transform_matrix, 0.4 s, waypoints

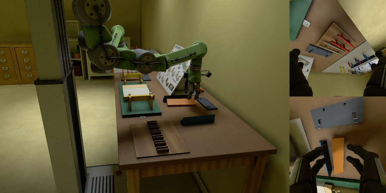R 564 17 849, 2 19 -98, -10 -98 -19, 48, tips 18 -32 147, 18 32 146, -18 32 146, -18 -32 146. L 238 542 934, 21 45 -87, -67 71 21, 126, tips 18 96 132, 18 -96 133, -18 -96 132, -18 96 133. Base. Camera 148 -983 1259, 14 92 -37, 99 -15 0
right matrix: 0.995 -0.096 0.015 0.564 -0.097 -0.977 0.190 0.017 -0.003 -0.191 -0.982 0.849; gripper: 0.048; thumb: 0.018 -0.032 0.147; index: 0.018 0.032 0.146; middle: -0.018 0.032 0.146; ring: -0.018 -0.032 0.146
left matrix: -0.717 -0.666 0.208 0.238 -0.532 0.715 0.453 0.542 -0.451 0.214 -0.867 0.934; gripper: 0.126; thumb: 0.018 0.096 0.132; index: 0.018 -0.096 0.133; middle: -0.018 -0.096 0.132; ring: -0.018 0.096 0.133
base: 0.000 0.000 0.000

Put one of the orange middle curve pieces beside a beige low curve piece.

right matrix: 0.995 -0.095 0.016 0.564 -0.097 -0.977 0.190 0.017 -0.002 -0.191 -0.982 0.843; gripper: 0.049; thumb: 0.018 -0.032 0.146
left matrix: -0.716 -0.666 0.209 0.238 -0.532 0.715 0.454 0.542 -0.452 0.214 -0.866 0.928; thumb: 0.018 0.095 0.132; middle: -0.018 -0.096 0.133; ring: -0.018 0.096 0.132
